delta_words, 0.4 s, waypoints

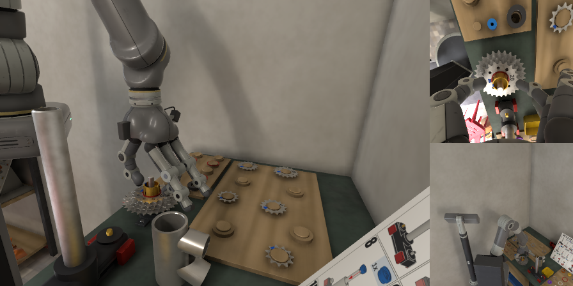R -127 248 448, 2 100 0, 86 -2 -50, 59, tips 0 -42 165, 30 119 162, 0 40 169, -30 118 162. Camera 320, 1 31 95, 100 -4 0

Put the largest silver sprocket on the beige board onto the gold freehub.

R right 22 up 46 away 13 cw 15 open 1t500500502i500505495m500501502r500506495
